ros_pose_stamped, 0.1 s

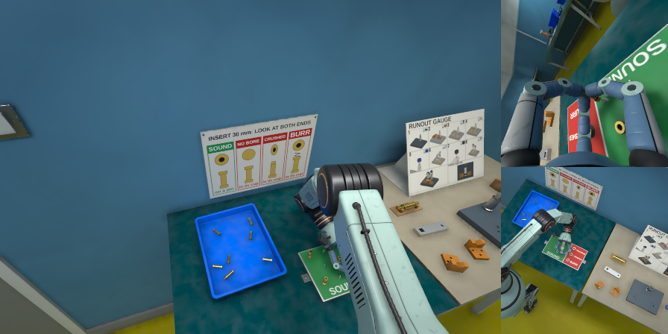R 308 -233 55, -92 -22 -31, 30 9 -95, 5, tips 0 -11 132, 9 5 132, -9 5 132. Base. Camera 55 184 732, 74 -24 -63, -31 -95 0
pose: {position: {x: 0.3078, y: -0.2328, z: 0.0552}, orientation: {x: -0.495, y: -0.641, z: 0.458, w: 0.366}}
gripper: {position: 0.0046}
thumb: {thumb_x: 0.0000, thumb_y: -0.0105, thumb_z: 0.1319}
index: {index_x: 0.0088, index_y: 0.0050, index_z: 0.1318}
middle: {middle_x: -0.0091, middle_y: 0.0047, middle_z: 0.1316}
base: {forward: 0.0000, left: 0.0000, turn_left: 0.000}

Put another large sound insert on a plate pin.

pose: {position: {x: 0.3078, y: -0.2328, z: 0.0522}, orientation: {x: -0.495, y: -0.641, z: 0.458, w: 0.366}}
gripper: {position: 0.0000}
thumb: {thumb_x: 0.0000, thumb_y: -0.0050, thumb_z: 0.1283}
index: {index_x: 0.0017, index_y: 0.0001, index_z: 0.1266}
middle: {middle_x: -0.0019, middle_y: 0.0013, middle_z: 0.1270}
